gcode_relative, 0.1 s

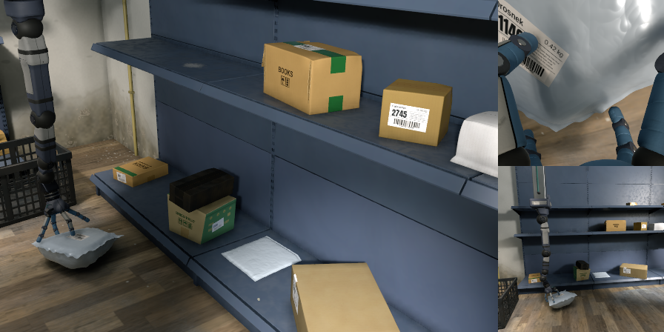R 14 -59 102, 9 -35 -93, -22 91 -36, 124, tips 0 -70 147, 112 0 131, 0 70 147, -115 0 129. Base. Camera -485 -2118 1217, 53 76 -38, 82 -57 1

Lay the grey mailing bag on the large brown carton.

G91 G1 X0.7 Y-3.4 Z-0.7 A0.0 B0.0 C0.0 S124.3
